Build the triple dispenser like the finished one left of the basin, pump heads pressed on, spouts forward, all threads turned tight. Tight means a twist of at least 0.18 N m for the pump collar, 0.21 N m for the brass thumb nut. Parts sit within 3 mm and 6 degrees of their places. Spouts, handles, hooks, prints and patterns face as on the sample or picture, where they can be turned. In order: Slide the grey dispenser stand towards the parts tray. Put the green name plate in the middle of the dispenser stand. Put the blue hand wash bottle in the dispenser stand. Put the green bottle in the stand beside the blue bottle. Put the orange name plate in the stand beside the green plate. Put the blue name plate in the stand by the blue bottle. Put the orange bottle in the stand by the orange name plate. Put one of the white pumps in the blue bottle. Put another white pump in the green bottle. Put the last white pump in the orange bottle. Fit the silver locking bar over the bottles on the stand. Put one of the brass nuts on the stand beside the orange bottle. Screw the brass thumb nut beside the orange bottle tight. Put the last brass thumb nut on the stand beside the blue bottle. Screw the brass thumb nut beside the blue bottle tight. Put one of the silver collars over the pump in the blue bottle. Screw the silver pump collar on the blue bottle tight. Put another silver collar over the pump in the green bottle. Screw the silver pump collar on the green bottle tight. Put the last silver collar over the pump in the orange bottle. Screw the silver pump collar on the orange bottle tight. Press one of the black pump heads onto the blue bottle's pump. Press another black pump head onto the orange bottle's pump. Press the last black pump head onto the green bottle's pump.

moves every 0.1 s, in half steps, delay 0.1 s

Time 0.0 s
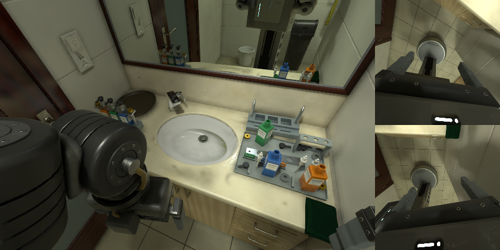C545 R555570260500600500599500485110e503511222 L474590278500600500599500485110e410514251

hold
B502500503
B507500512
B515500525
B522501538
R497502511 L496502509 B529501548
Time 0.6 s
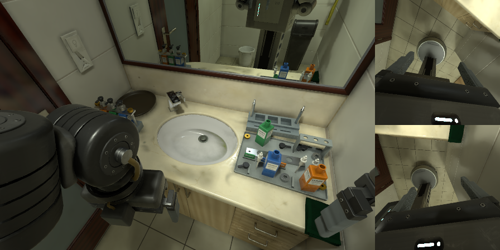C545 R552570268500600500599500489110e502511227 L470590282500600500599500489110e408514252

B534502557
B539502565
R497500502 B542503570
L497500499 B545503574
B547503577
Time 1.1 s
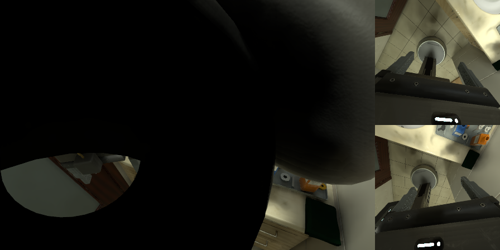C545 R530570310500600500599500513110e492511255 L447590304500600500599500513110e395514259

B547503577
B546503577
B543503572
B540503567
B536502559
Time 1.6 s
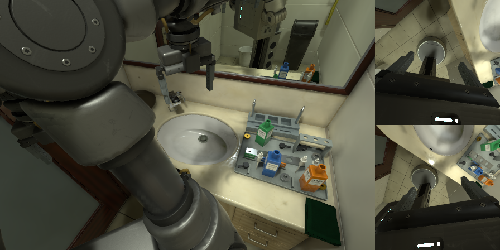C545 R492570351500600500592500540110e470511288 L414590322500600500592500540110e377514264

R501498497 B530502548
B524501538
B516501527
R506498494 L505498497 B509501516
hold
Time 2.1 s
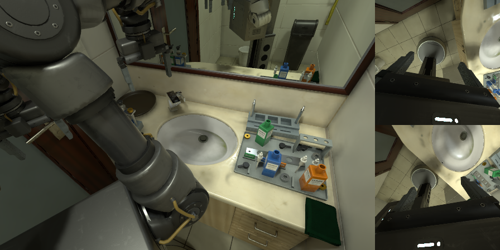C545 R466570368500600500584500554110e453511304 L394590328500600500584500554110e365514265

hold
R503500498
hold
hold
hold
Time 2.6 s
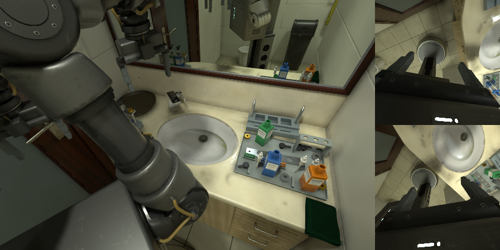C545 R467570368500600500584500554110e452511305 L394590328500600500584500554110e364514265

hold
hold
hold
hold
hold
R516508505501510502460e504498500
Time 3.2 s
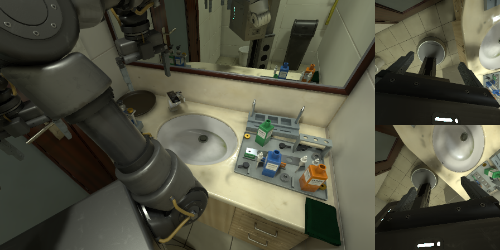C545 R467570368500600500584500554110e452511305 L394590328500600500584500554110e364514265

R537518509501520502460e505500509
R567532518500536504460e506502527
R592544527500550504500e509504545
R609552531501560506460e518506565
R617556534501566506460e523514588
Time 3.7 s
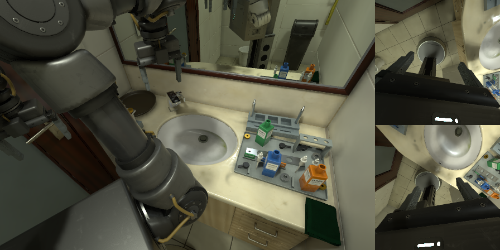C545 R478576371497600501594503533082e454511310 L394590328500600500584500554110e364514265

R621560533499568507460e537518600
R621560533498568505473e559516593
R621562533497566506500e578512583
R619562533497566506500e594512574
R619566533497566506500e604518568
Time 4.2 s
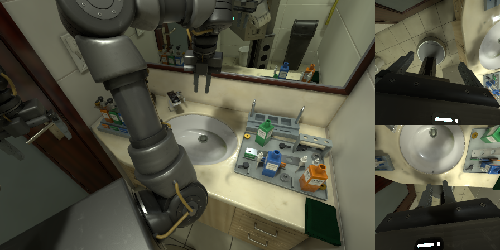C545 R508591380491600502597509476026e467514331 L394590328500600500584500554110e364514265

R617568534497564506500
R617570534496564509500
R614570533496562509500
R613574531495562507500
R610576530493562508500e626548526
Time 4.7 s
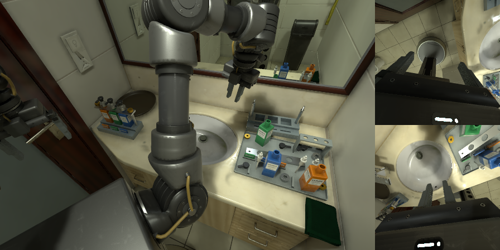C545 R538608388486599504568513428026e496521347 L394590328500600500584500554110e364514265

R610578530493560508500e632554516
R609578531493558508500
R609580531493560508500
R607582532493560508500
R606582530491558509500
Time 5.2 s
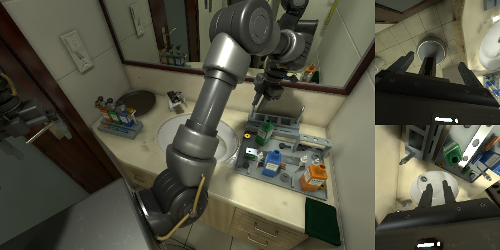C545 R565628395481598506522510403026e528536351 L394590328500600500584500554110e364514265

R606580530491556509500
R601576529491558509500
R588570527491554509500
R557558521494536506500
R528548514498516501500
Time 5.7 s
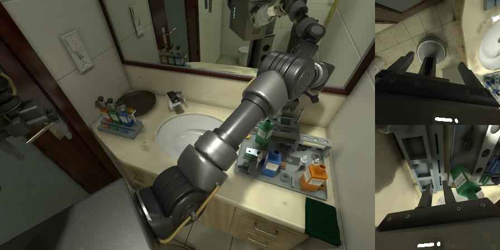C545 R591647402476597508473501404026e556564348 L394590328500600500584500554110e364514265

R508528510
R500516504
R500506500
R500504500
R500502500
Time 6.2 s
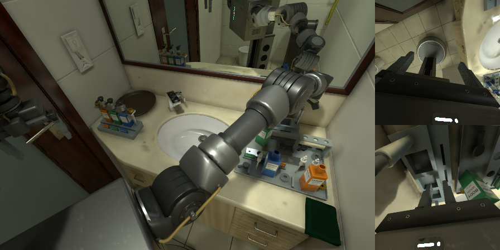C545 R595655404476597509466500406026e559573349 L394590328500600500584500554110e364514265

L500500500
R498498501
R498498501
hold
hold
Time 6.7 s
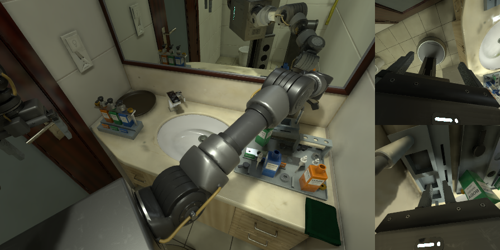C545 R595655404476597509466500406026e559574349 L394590328500600500584500554110e364514265

hold
R499498498
hold
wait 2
R495512498
R490524499
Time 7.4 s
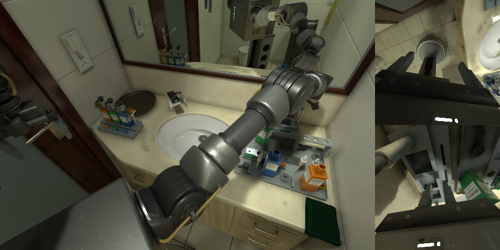C545 R594655404476597509466500406026e559573349 L394590328500600500584500554110e364514265

R488532500
R489534501
R492530502
R494520501
R498508501
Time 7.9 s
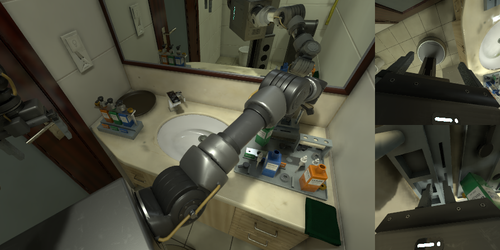C545 R592663404476597509466500406026e559576351 L394590328500600500584500554110e364514265

hold
hold
R499500498
hold
hold
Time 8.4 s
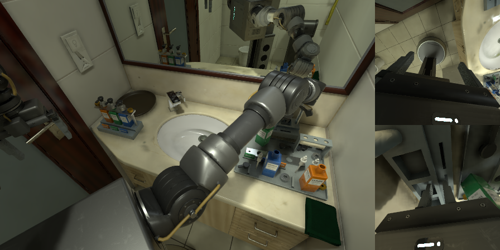C545 R592664404476597509466500406026e559576351 L394590328500600500584500554110e364514265

R500498500500500500481
hold
hold
hold
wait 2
R497500495500502500496
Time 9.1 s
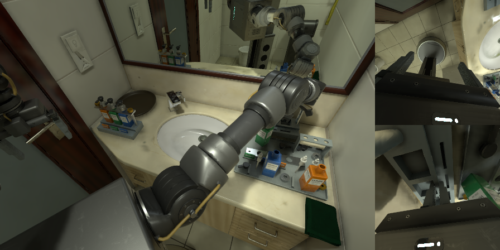C545 R592664404476597509466500406010e559576351 L394590328500600500584500554110e364514265

R493500488500504500500
R492500482
R489500476498506501500
R490500474497506502500
R491498475497506502500
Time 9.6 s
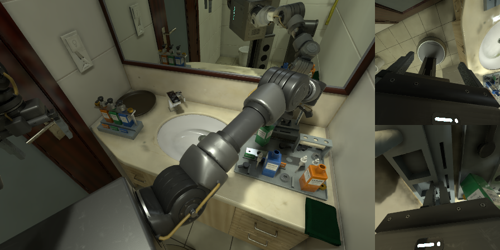C545 R591664403477597511463501407010e558573351 L394590328500600500584500554110e364514265

R493498479
R492498482498502501500e496498505
Re494500506
R495496487498502501500
R496496489
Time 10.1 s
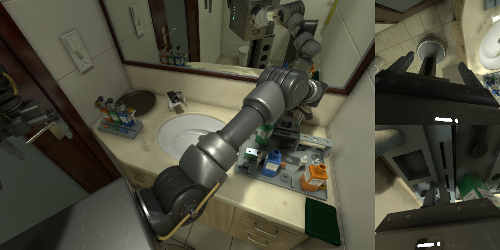C545 R590664401476597511461501408010e557572351 L394590328500600500584500554110e365514265

R495496491e497504506
hold
hold
hold
R499496498500500500500 B500500500
hold
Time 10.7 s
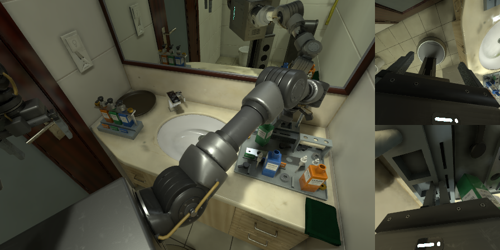C545 R590664400476597511461500408010e556572352 L394590328500600500584500554110e365514265

hold
hold
R499498498
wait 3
R499498498500500500510
hold
hold
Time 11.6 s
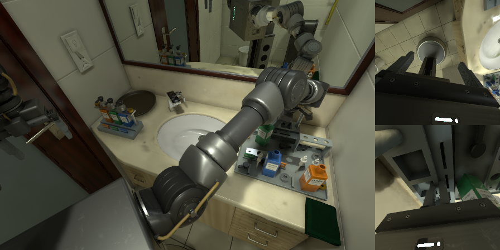C545 R590664400476597511461500408011e557573352 L394590328500600500584500554110e364514265

hold
hold
R503490496
R509472491
R514456467499500498500e497474490
